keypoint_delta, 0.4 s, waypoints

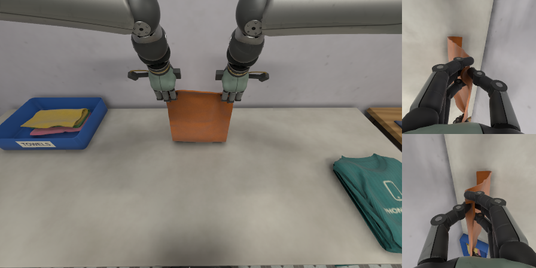R 101 346 502, 0 89 46, 1 46 -89, 1, tips 0 -5 143, 23 0 143, 0 14 148, -23 3 144. L -113 340 499, -1 89 46, -1 -46 89, 0, tips 0 5 143, 23 0 144, 0 -12 148, -23 -1 144. Base. Head 0 48. Camera 666, 0 75 67, 100 0 0

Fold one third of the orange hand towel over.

R500544456501505490501500498t500509496i500500501m500488496r500498499 L500545455501503494501502494t500491495i500500500m500512496r500501499 B500500500
